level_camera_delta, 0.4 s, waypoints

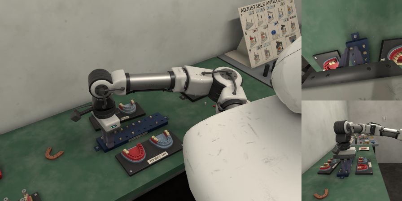R -143 662 670, 0 100 0, -55 1 84, 16. Base. Camera 689, -1 60 80, 100 1 0

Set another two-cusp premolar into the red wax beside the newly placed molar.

R500499500500500500484
